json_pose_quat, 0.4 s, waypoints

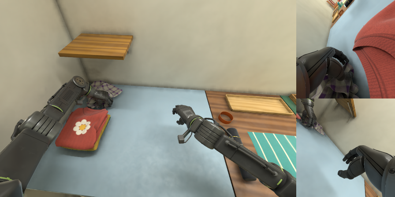R 504 -89 112, 39 16 -91, 84 35 42, 30, tips 13 18 105, 18 61 106, 3 61 106, -10 61 102, -23 63 91. L 621 301 19, 9 0 -100, -27 96 -3, 30, tips 12 -18 105, 20 -60 105, 5 -60 105, -8 -34 56, -18 -32 50. Base. Camera 134 8 607, 69 6 -72, 9 -100 0
{"right": {"position": [0.504, -0.089, 0.112], "rotation": [0.121, 0.541, 0.812, 0.179], "gripper": 0.030, "thumb": [0.013, 0.018, 0.105], "index": [0.018, 0.061, 0.106], "middle": [0.003, 0.061, 0.106], "ring": [-0.010, 0.061, 0.102], "little": [-0.023, 0.063, 0.091]}, "left": {"position": [0.621, 0.301, 0.019], "rotation": [0.044, -0.134, 0.990, -0.008], "gripper": 0.030, "thumb": [0.012, -0.018, 0.105], "index": [0.020, -0.060, 0.105], "middle": [0.005, -0.060, 0.105], "ring": [-0.008, -0.034, 0.056], "little": [-0.018, -0.032, 0.050]}, "base": [0.000, 0.000, 0.000]}

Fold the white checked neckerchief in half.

{"right": {"rotation": [0.121, 0.541, 0.812, 0.180], "gripper": 0.031, "little": [-0.023, 0.062, 0.092]}, "left": {"position": [0.622, 0.301, 0.010], "rotation": [0.045, -0.134, 0.990, -0.006], "thumb": [0.013, -0.019, 0.104], "ring": [-0.008, -0.034, 0.055]}}
